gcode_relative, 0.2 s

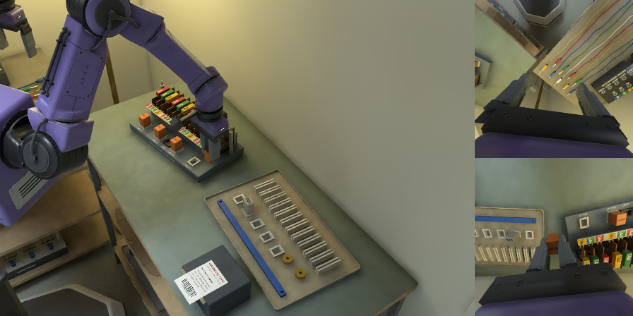R 399 -417 138, -1 0 -100, 42 91 0, 21. L 443 217 266, 0 0 -100, 0 100 0, 94. Base. Camera -435 -858 1018, 66 29 -69, 40 -91 0

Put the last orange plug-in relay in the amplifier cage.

T1 G91 G1 X18.3 Y34.1 Z-14.4 A-0.2 B-0.4 C1.8 S8.7
